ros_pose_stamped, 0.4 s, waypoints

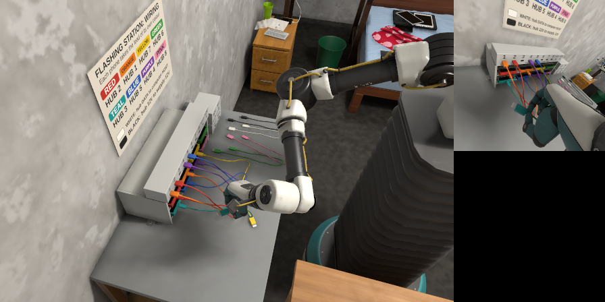R 247 -629 945, 14 -23 -96, -83 -55 1, 0, tips 17 38 107, 19 52 109, 6 46 63, -10 43 55, -22 42 51. Base. Camera 723 -563 1768, -64 -10 -76, -16 99 0
pose: {position: {x: 0.2473, y: -0.6289, z: 0.9446}, orientation: {x: 0.874, y: -0.467, z: 0.117, w: 0.071}}
gripper: {position: 0.0000}
thumb: {thumb_x: 0.0174, thumb_y: 0.0382, thumb_z: 0.1069}
index: {index_x: 0.0193, index_y: 0.0524, index_z: 0.1092}
middle: {middle_x: 0.0064, middle_y: 0.0456, middle_z: 0.0627}
ring: {ring_x: -0.0102, ring_y: 0.0435, ring_z: 0.0552}
little: {little_x: -0.0219, little_y: 0.0423, little_z: 0.0507}
base: {forward: 0.0000, left: 0.0000, turn_left: 0.000}

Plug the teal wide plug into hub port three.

pose: {position: {x: 0.1915, y: -0.6952, z: 0.9439}, orientation: {x: 0.760, y: -0.640, z: 0.080, w: 0.085}}
gripper: {position: 0.0005}
thumb: {thumb_x: 0.0198, thumb_y: 0.0532, thumb_z: 0.0974}
index: {index_x: 0.0223, index_y: 0.0380, index_z: 0.0986}
middle: {middle_x: 0.0064, middle_y: 0.0456, middle_z: 0.0628}
ring: {ring_x: -0.0107, ring_y: 0.0430, ring_z: 0.0555}
little: {little_x: -0.0220, little_y: 0.0422, little_z: 0.0511}
